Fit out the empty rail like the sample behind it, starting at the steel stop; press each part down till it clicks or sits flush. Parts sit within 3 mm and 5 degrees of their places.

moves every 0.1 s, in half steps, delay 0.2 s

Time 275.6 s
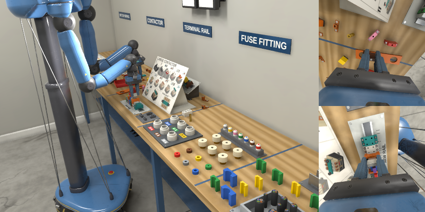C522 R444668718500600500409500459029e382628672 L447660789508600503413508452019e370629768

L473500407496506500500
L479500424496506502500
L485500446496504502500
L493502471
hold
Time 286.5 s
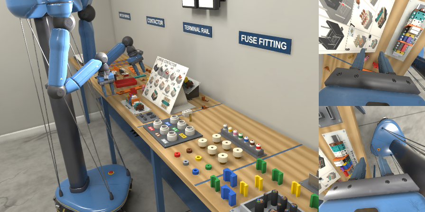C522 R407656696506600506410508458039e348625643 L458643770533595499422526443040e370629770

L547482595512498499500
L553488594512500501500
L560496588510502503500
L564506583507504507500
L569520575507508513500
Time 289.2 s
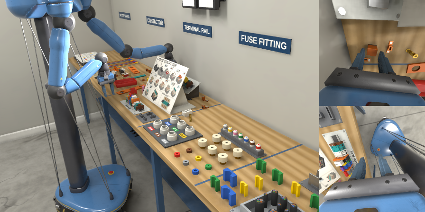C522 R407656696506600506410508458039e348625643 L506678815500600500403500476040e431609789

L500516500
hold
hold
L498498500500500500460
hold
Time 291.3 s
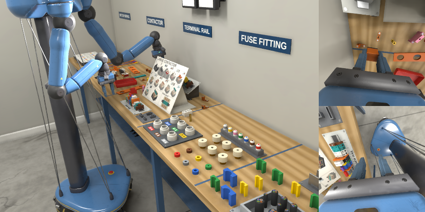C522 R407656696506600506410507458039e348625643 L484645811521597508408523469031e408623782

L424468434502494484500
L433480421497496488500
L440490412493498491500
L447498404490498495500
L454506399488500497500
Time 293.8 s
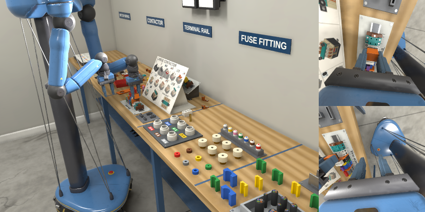C522 R407656696506600506410508458039e348625643 L446668714500600500409500458031e386629763

hold
hold
L500502502
L500506502500502500500
L498508502
L498510502
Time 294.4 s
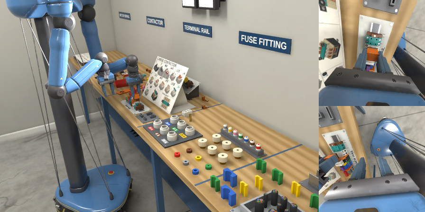C522 R407656696506600506410508458039e348625643 L446669714500600500409500458031e386629763

L500510500
L500510500
L500510500
L500512500
L500512500
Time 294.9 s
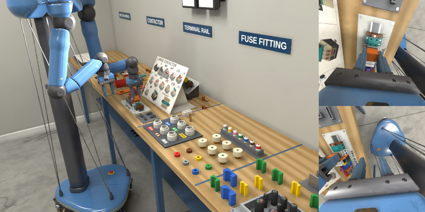C522 R407656696506600506410508458039e348625643 L446672714500600500409500459031e385629763

L500512500
L500500500
hold
hold
hold
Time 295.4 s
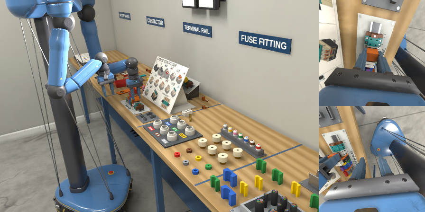C522 R407657696506600506410508458039e348625643 L446672714500600500409500459031e385629763

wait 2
L500500500500500500500
L500502500
L500504500
L500506500
hold
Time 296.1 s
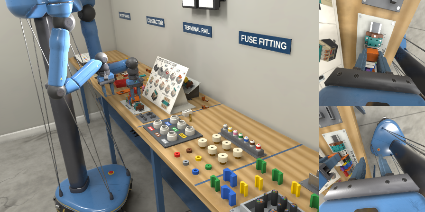C522 R407656696506600506410508458039e348625643 L446673714500600500409500459031e385629763

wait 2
L502506500
L500506498
hold
L498504502
L500506502
hold
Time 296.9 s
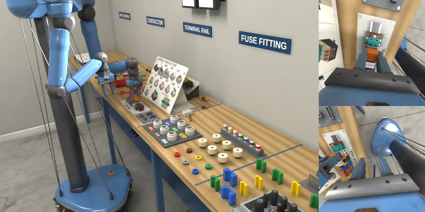C522 R407656696506600506410508458039e348625643 L446673714500600500409500458031e385629764

L502506502
hold
L504504500
L504506500
L504506498
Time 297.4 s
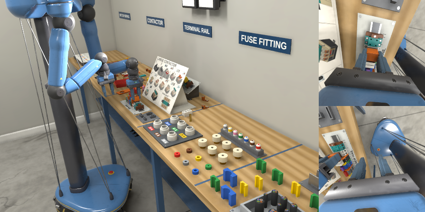C522 R407656696506600506410508458039e348625643 L446673714500600500409499459031e385629763

L502506498
L502506496
L502504496
L500504496
L498506496
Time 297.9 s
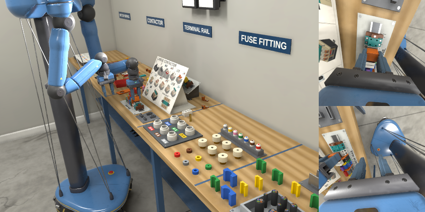C522 R407656696506600505410508458039e348625643 L446673714499600500409500458031e385629763

hold
L496504498
hold
L496504500
L496506502
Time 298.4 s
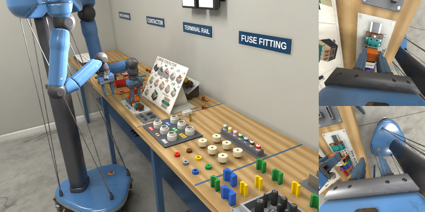C522 R407656696506600505410508458039e348625643 L446673714500600500409501458031e385629763

hold
L496506504
hold
L497506506
L499506506
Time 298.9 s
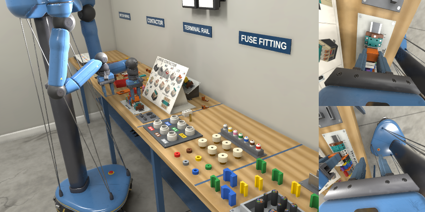C522 R407656696506600506410508458039e348625643 L446673714501600499409500458031e384629764

L501506506
L501508506
L503508506
L506506505
hold
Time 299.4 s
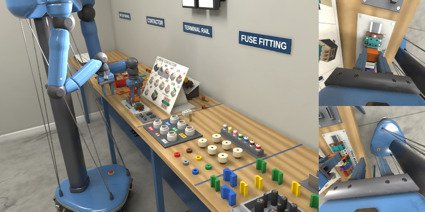C522 R407656696506600506410508458039e348625643 L446673714500600499409499459031e385629764

L508508503
L508506503
L508506501
L508506499
L508506497
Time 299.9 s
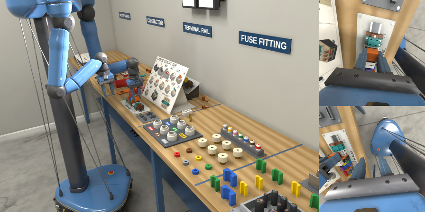C522 R407656696506600506410508458039e348625643 L446673714498600499409498459031e386629763

L509506495
L507506495
L505504492
hold
L503504490
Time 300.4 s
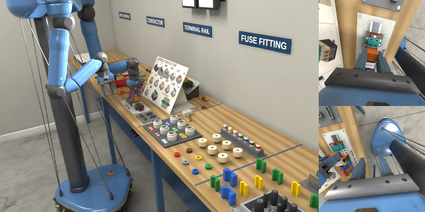C522 R407656696506600505410508458039e348625643 L446673714499600501409499458031e386629763

L501506490
L499504492
L499504494
L498504498496502500500
L498506500
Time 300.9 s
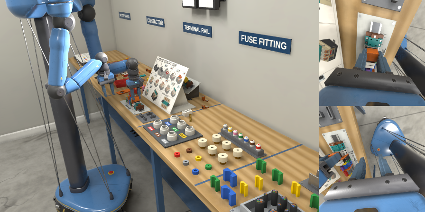C522 R407656697506600505410508458039e348625643 L446673714500600501409500458031e385629763

L498504502
L498504502
L498506504
L498506504500500502500
L498506502
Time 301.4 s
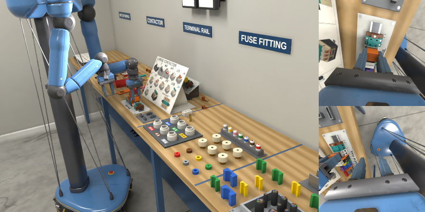C522 R407656696506600506410508458039e348625643 L446673714500600500409500459031e385629764

L496506504
L493506505
L495506508
L493508507
L493508511
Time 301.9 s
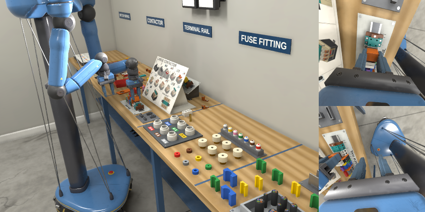C522 R407656696506600506410508458039e348625643 L446673714500600499409500459031e384629764

L493508513
L493508513504500502500
L495508514504500502500
L497508510502500500500
L499510506500498500500
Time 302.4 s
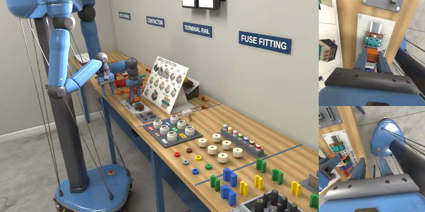C522 R407656696506600506410508458039e348625643 L446673714501600497409500459031e383629765

L500510504498498500500
L500506502
L500504500502500500500
L500502500502502500500
L500502498502504500500
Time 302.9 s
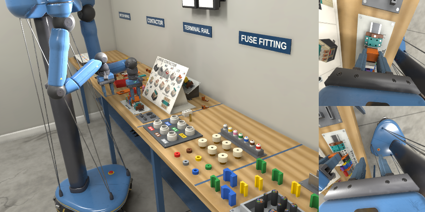C522 R407656696506600506410508458039e348625643 L446673714502600496409500459031e383629765

L501504494
L501504490500504500500
L499504490
L499506492
hold
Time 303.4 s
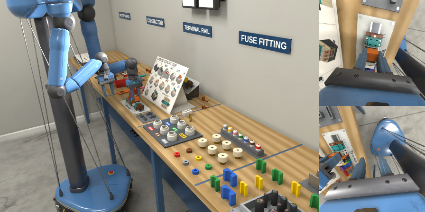C522 R407656697506600505410508458039e348625643 L446673714502600498409501459031e384629764

L499504490
L497504490496504500500
L497504494496504500500
L498506496498502500500
L498506498502500500500
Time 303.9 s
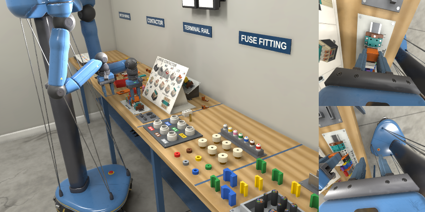C522 R407656696506600505410507458039e348625643 L446673714502600498409501459031e383629765

L498508498504498498500
L504506502
L510504505
L512502505500498500500
L512500505
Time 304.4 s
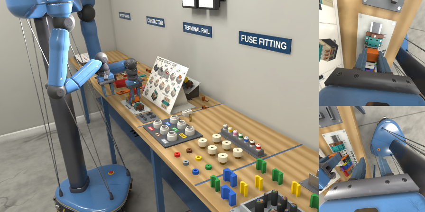C522 R407656696506600506410508458039e348625643 L446673714502600499409502458031e384629764

L513500507
L514504505502500496500
hold
L512506505503502494500
L508506505
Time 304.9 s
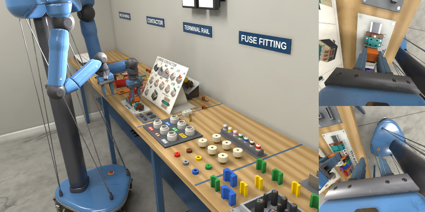C522 R407656696506600506410508458039e348625643 L446673714501600499409500459031e385629764

L504506502
L500506502502498496500
L498506500500496496500
L496506500500496498500
hold
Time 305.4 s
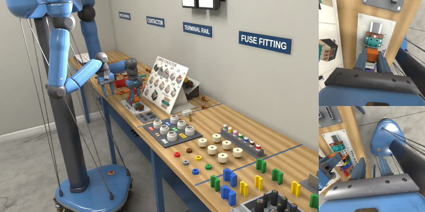C522 R407656696506600506410508458039e348625643 L446673714503600499409502458031e384629765

L496506500502500500500
L496506500502504500500
L498506500500506500500
L498506500500506502500
L500506498
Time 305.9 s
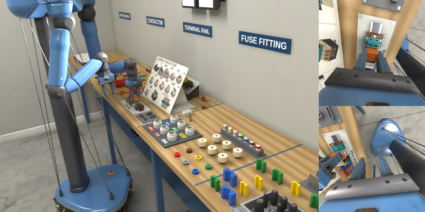C522 R407656696506600506410508458039e348625643 L446673714504600500409504459031e383629765

L500506496
hold
L501506492
hold
L501506490
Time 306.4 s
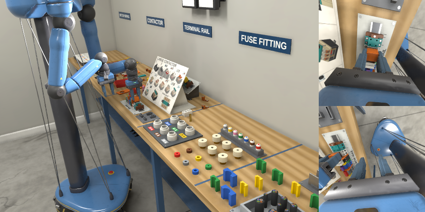C522 R407656696506600505410508458039e348625643 L446673714503600501409503459031e384629764

L501506486
L502506484
L501504486494502499500
L501504490494496499500
L501504494494492499500
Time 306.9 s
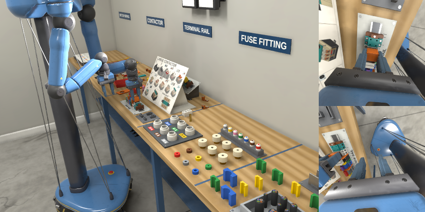C522 R407656697506600505410508458039e348625643 L446673714503600503409504459031e385629763

L500504498494490499500
L500504502
L500504504496500500500
L500504504498510500500
L500506504500508500500
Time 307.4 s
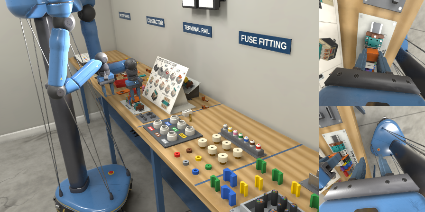C522 R407656696506600506410508458039e348625643 L446673714503600500409503458031e384629764

hold
L500506504500502500500
L500506504500500500500
L498506502
L496506502
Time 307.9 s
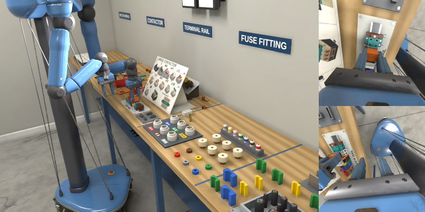C522 R407656696506600506410508458039e348625643 L446673714503600499409503459031e383629765

L496508502
L494506499
L492506499
L490506499
L488508497
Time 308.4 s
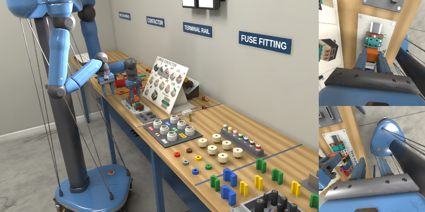C522 R408656696506600506410508458039e348625643 L446673714504600500409504459031e383629765

L486506499
L482506498
L484506498
L488508501499500506500
L492508501
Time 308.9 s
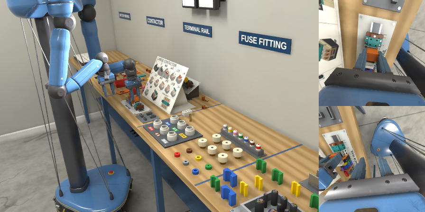C522 R408657696506600505410507458039e348625643 L445673714506600500409506459031e382629766

L496506502499498506500
L500506502
L502506502
L502508504502500504500
L504506504502502502500
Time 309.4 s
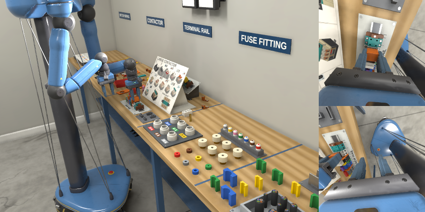C522 R407656696506600506410508458039e348625643 L446673714504600499409504458031e383629765

L502506504502504500500
L502506502502504500500
L502506504
L499506506
hold
L497508508502504500500
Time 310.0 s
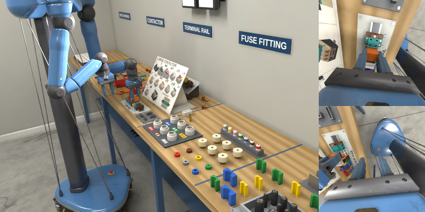C522 R407656696506600506410508458039e348625643 L446673714503600499409503459031e383629765

L497508510
L495506512
L495506514
L492508515
L492508515504502502500
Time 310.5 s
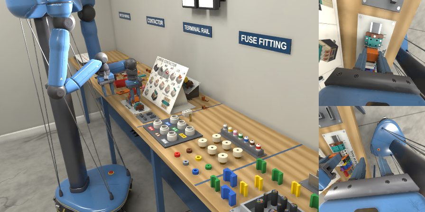C522 R407657696506600506410508458039e348625643 L446673714504600498409503459031e382629765

L495508512504496502500
L495508508506490503500
L495508506506488503500
L498508504
L498508502504498502500
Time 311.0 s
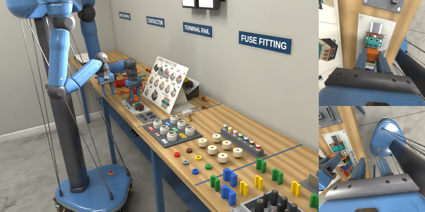C522 R407656696506600506410508458039e348625643 L446673714504600498410503457031e382629765

L500508500504508502500
L500508500504510502500
hold
L500506502
L500506504
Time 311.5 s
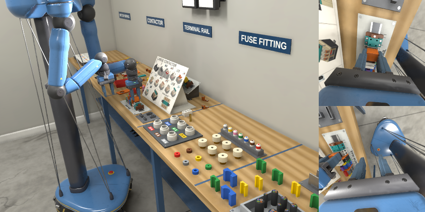C522 R407656696506600506410508458039e348625643 L446674714503600500409503459031e383629764

hold
L501506506500506500500
L501506508
L503506508
L505506511
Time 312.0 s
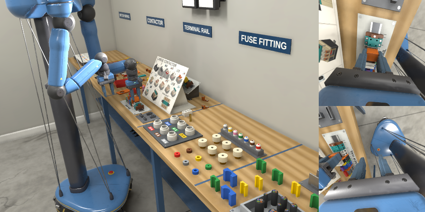C522 R407656696506600506410508458039e348625643 L446674714503600499409503460031e383629765

L505506513
L507506515
L507508513504502498500
L507508513504500498500
hold
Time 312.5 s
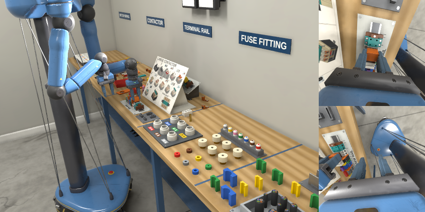C522 R407656696506600506410508458039e348625643 L446674714502600498409501460031e383629765

L507508513506502499500
hold
hold
L507514513
L507520513
L507528513
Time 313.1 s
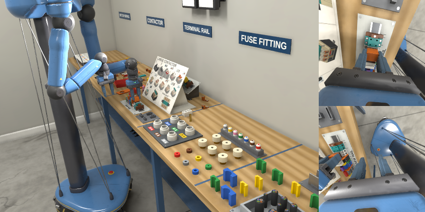C522 R407656696506600506410508458039e348625643 L446674714502600497409501459031e383629765

L507534515
L507538515
L507540515
L507526515
L507512513
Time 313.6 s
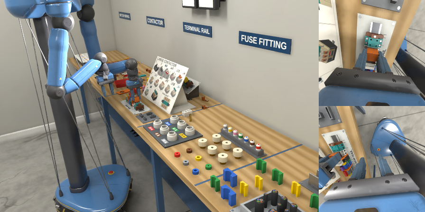C522 R406656696506600506410508458039e348625643 L446674714502600498409501459031e384629764

L507508513
hold
hold
hold
L502500502500500500500
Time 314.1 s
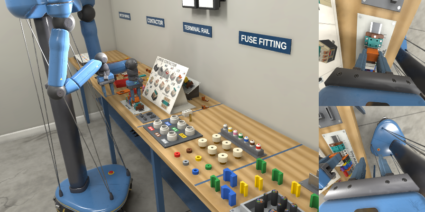C522 R407656696506600506410508458039e348625643 L446674714502600498409501459031e384629765

hold
hold
hold
L500500500500500500500
hold
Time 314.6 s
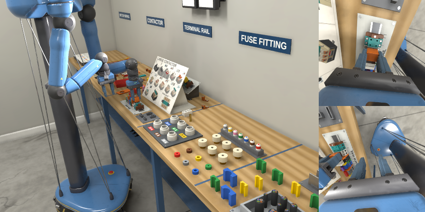C522 R407656696506600506410508458039e348625643 L446674714501600498409500459031e384629765

hold
hold
L498500500500500500510
hold
hold
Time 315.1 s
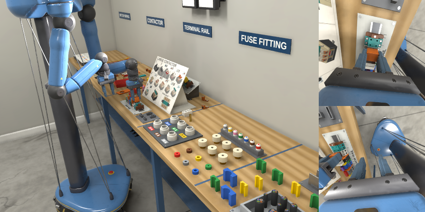C522 R407656696506600506410508458039e348625643 L446674714502600498409501459031e383629765

hold
L500498500
L504488504502502498500
L507474509504502496500
L505464529
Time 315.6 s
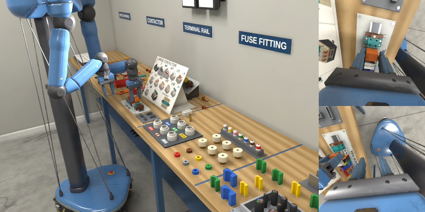C522 R407656696506600506410508458039e348625643 L446673715502600499409501459041e384629765

L504458559502498500500
L504468585
L501486597500496500500
L502494603
L504498603502500500500
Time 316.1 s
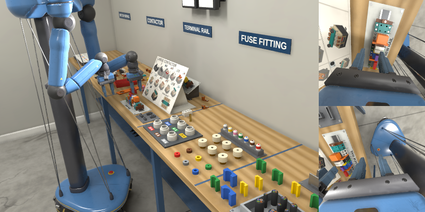C522 R407656696506600506410508458039e348625643 L447665735503600499409502458041e379630769

L504498601
L506498601504502500500
L508500603504506500500
L510500603502506500500
L512500602502508500500
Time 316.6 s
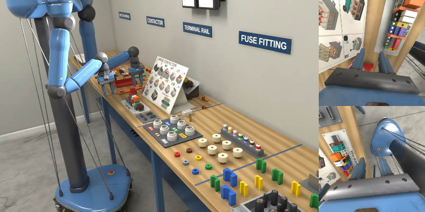C522 R407656696506600506410508458039e348625643 L449664763502600500408502460041e372630771

L514500602502510500500
L514502602504512500500
L516502602504514500500
L518502600502514500500
L520504600502516500500
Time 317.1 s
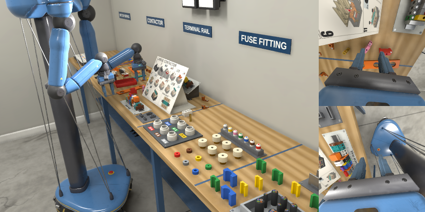C522 R407656696506600506410508458039e348625643 L452664788502600501405502469041e377630770

L522504603504520500500
L524504601504520502500
L526506599502522502500
L528506599502524500500
L528506599504524500500
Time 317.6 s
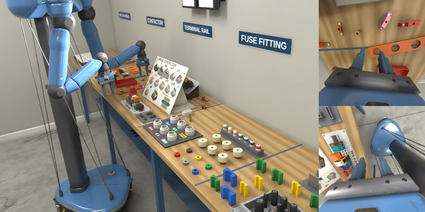C522 R407656696506600506410508458039e348625643 L459666819501600501401501489041e390628778

L527506595504524500500
L524506581502522500500
L518506562502518500500
L510502537502510500500
L505500513
